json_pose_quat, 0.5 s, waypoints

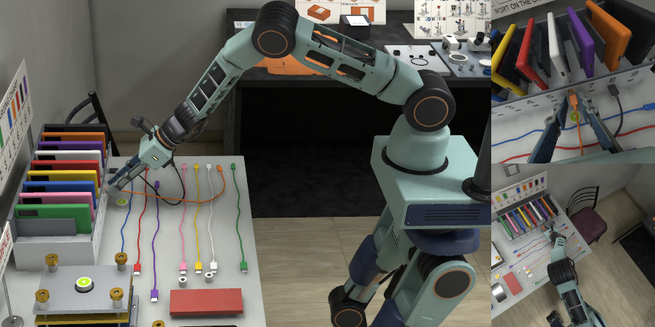R 733 -179 63, 70 -1 -71, -1 -100 0, 27. Base. Camera 532 1285 1041, -8 -84 -53, -100 7 4
{"arm": {"position": [0.733, -0.179, 0.063], "rotation": [0.003, 0.925, -0.002, 0.381], "gripper": 0.027}, "base": [0.000, 0.000, 0.000]}

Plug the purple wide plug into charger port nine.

{"arm": {"position": [0.685, -0.163, 0.094], "rotation": [-0.020, 0.922, 0.046, 0.383], "gripper": 0.032}}
